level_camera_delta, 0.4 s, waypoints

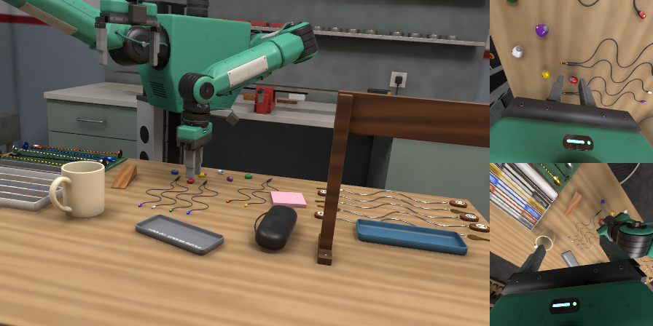R -248 62 979, 0 100 0, 73 0 68, 110. L -105 331 1051, 0 100 0, -29 0 -96, 31. Camera 1210, 2 27 96, 100 -7 0

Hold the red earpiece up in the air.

R500500500500500500500 L501502500500500500500
